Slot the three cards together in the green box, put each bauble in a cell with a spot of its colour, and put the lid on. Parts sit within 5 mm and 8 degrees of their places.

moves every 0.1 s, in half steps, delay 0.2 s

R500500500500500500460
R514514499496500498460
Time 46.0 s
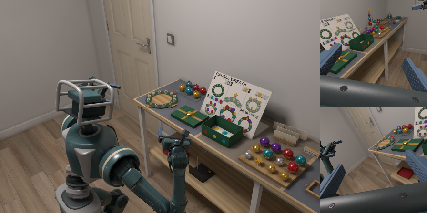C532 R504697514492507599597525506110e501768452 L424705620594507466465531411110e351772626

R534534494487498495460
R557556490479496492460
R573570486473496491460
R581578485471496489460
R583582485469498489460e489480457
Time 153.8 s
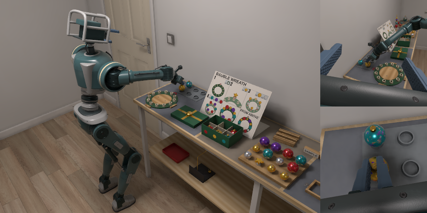C532 R530757743547571552574500432012e500688646 L409665770592507461461531413110e336732779

R502504500498500502497
R500504498500500500497
R500504498500500500497
hold
R500504500498500500497
R500498500
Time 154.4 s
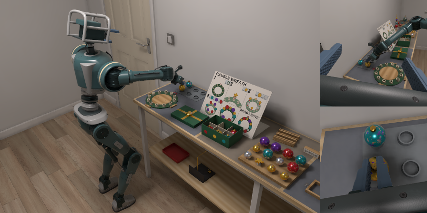C532 R530757743547572552574501432012e500688645 L409665770592507461461531413110e336732779

R500474500
R502444500
R500412500e503448486
R502398496e502440480
R508394481500506500500e501440470
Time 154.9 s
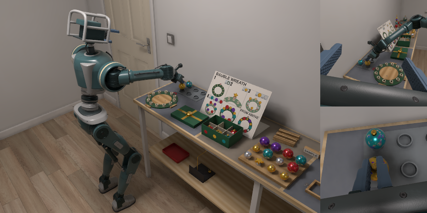C532 R530749743547572551574500432012e501682644 L409665770592507461461531413110e336732780

R516402462500514500500e500448462
R527426433500522500500e501460448
R535454410500530500500e499472438
R541480395500534500500
R543494393500536500500
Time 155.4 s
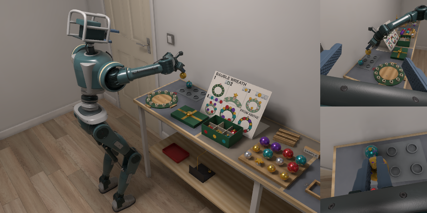C532 R534725732553572545565500424012e500669632 L409665770592507461461531413110e337732779

R545500391500536500500
R543500391500536500500
R543500389498536500500e490500439
R541500389498536500500e488500443
R541500389500536500500e486504443
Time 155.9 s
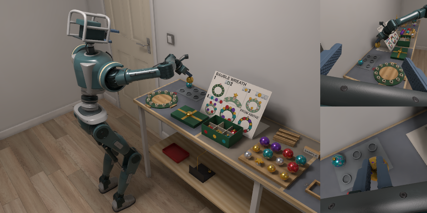C532 R545724703565572526537500407012e499670614 L409665770592507461461531413110e336732780

R541502389500536500500e484508445
R541500391500536500500e482508448
R541500391500536500500e483510454
R541500389500536500500e483512457
R538500387498536500500e481510458
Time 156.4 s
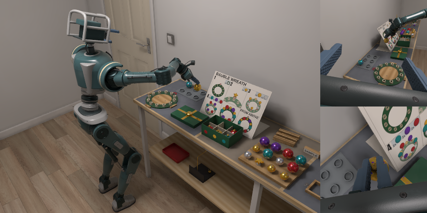C532 R556723673569572504505501400012e494672599 L409665770592507461461531413110e336732779

R539500389498536500500e482508464
R539500389500536500500e483506468
R539500389500536500500
R537500390500536500500
R537500392500536500500
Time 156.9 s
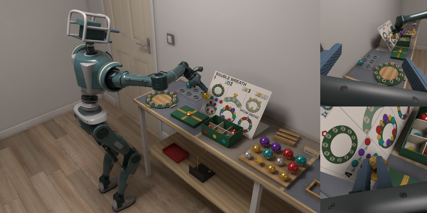C532 R566724643567572481472500404012e489674590 L409665770592507461461531413110e336732779

R535504394498536500500
R530526406498532500500
R524550425500524498500
R516558456500514498500
R504550483
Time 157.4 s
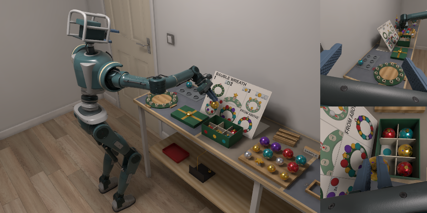C532 R574727616557572461444500417012e488677587 L409665770592507461461531413110e336732779

R500530500
hold
hold
hold
hold
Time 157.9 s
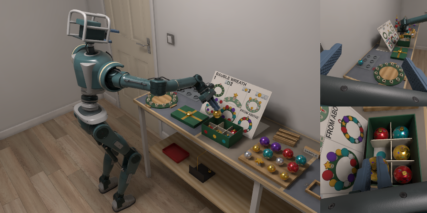C532 R575736612556572459441500419012e489679588 L409665770592507461461531413110e336732779

R500520500
R500540500e507502511
R500552500
R500552500
R498556500
R500554500
